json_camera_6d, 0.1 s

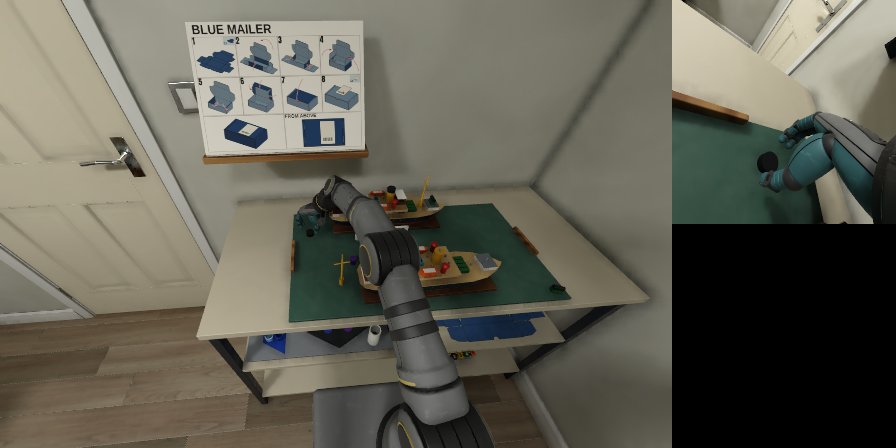R -91 13 862, 0 72 69, -87 -34 36, 46, tips 13 10 105, 18 68 106, 3 69 105. Base. Head -5 44. Camera 645, 0 -72 -69
{"arm": {"position": [-0.091, 0.013, 0.862], "rotation": [-0.501, 0.598, -0.625, -0.865, -0.344, 0.365], "gripper": 0.046, "thumb": [0.013, 0.010, 0.105], "index": [0.018, 0.068, 0.106], "middle": [0.003, 0.069, 0.105]}, "base": [0.000, 0.000, 0.000], "head": [-0.082, 0.760]}

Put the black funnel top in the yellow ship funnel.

{"arm": {"position": [-0.089, 0.020, 0.867], "rotation": [-0.502, 0.598, -0.625, -0.865, -0.344, 0.365], "gripper": 0.034, "thumb": [0.013, 0.018, 0.105], "index": [0.018, 0.064, 0.106], "middle": [0.003, 0.064, 0.105]}, "base": [0.000, 0.000, 0.000], "head": [-0.083, 0.760]}
